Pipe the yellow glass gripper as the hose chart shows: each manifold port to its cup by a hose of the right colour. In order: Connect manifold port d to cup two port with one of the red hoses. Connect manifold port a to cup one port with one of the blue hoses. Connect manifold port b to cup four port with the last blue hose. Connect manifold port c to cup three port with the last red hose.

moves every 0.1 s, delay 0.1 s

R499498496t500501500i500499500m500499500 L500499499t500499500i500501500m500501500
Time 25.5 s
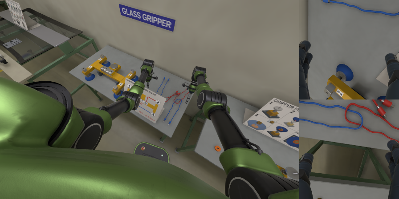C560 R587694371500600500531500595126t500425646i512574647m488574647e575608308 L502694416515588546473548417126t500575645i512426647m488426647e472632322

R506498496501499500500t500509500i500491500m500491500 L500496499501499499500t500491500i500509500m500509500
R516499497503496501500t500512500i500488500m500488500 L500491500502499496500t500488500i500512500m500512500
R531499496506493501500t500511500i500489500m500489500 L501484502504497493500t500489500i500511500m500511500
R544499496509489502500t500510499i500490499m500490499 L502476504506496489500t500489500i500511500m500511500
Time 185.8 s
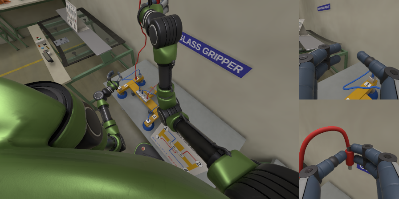C560 R503540388521497598597487479007t500488643i512511646m488513646e524618296 L431651397501493600600505499028t500523646i512478646m488478647e452657264

R453500506499488508500
R460500504499490507500t500522489i500482492m500481491
R467499502499491506500t500518492i500485494m500483493
R474499501500493505500i500485493
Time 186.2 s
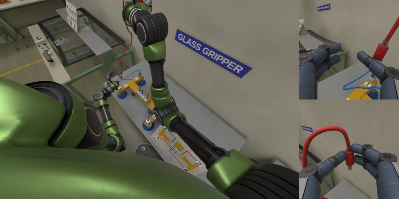C560 R488541391509499600599496491008t500488643i512511646m488513646e520616296 L432651397501493600600505499028t500523646i512478646m488478647e452657264

R480499500500495504500t500518491
hold
R495499499500498501500
hold
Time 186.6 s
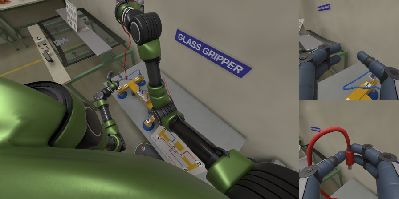C560 R482541391504500600600499496008t500487643i512511646m488513646e519615296 L432651397501493600600505499028t500523646i512478646m488478647e452657264

hold
hold
hold
hold
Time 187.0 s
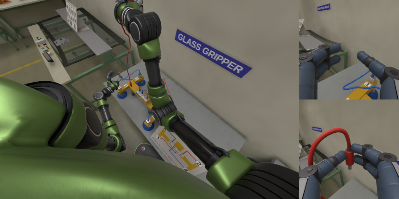C560 R482541391503500600600499497008t500487643i512511646m488513646e519615296 L432651397501493600600505499028t500523646i512478646m488478647e452657264

hold
R502499497
R502499496
hold
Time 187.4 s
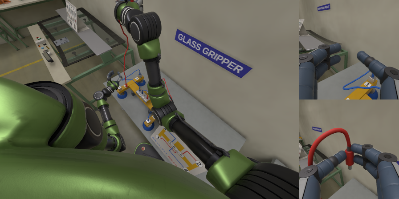C560 R482541391503500600600499497008t500487643i512511646m488513646e519615296 L432651397501493600600505499028t500523646i512478646m488478647e452657264

hold
hold
hold
hold
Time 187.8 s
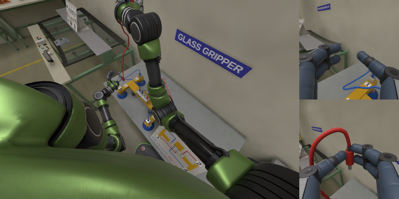C560 R482541391503500600600499497008t500487643i512511646m488513646e519615296 L432651397501493600600505499028t500523646i512478646m488478647e452657264

hold
hold
hold
hold
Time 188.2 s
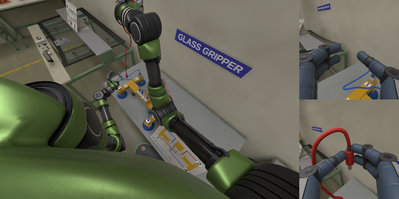C560 R482541391503500600600499497008t500487643i512511646m488513646e519615296 L432651397501493600600505499028t500523646i512478646m488478647e452657264

hold
hold
hold
hold
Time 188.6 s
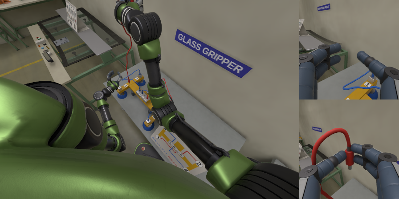C560 R482541391503500600600499497008t500487643i512511646m488513646e519615296 L432651397501493600600505499028t500523646i512478646m488478647e452657264

hold
hold
hold
hold
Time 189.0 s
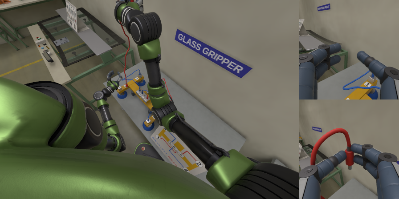C560 R482541391503500600600499497008t500487643i512511646m488513646e519615296 L432651397501493600600505499028t500523646i512478646m488478647e452657264

hold
hold
hold
hold
